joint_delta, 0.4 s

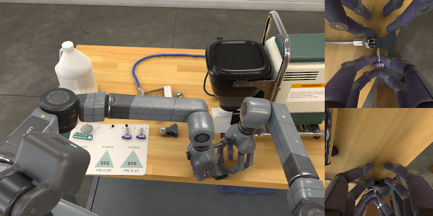R joints 71 41 -79 66 -92 88 -30, 664 -204 23, -17 12 -98, -59 -81 0, 28, tips 22 -24 176, 22 24 176, -22 24 176, -22 -23 176. L joints 80 14 -95 76 -99 75 -74, 587 -123 23, 7 -7 -100, -75 -66 0, 4, tips 22 11 175, 22 -12 176, -22 -9 175, -22 6 175. Torso joints 763. Camera -63 -275 1090, 61 29 -74, 40 -91 -2

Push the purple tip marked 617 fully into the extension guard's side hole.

R499500500501500500500501t500500500i500500500m500499500r500499500 L501513499519499500505496t500495499i500505498m500506498r500493497
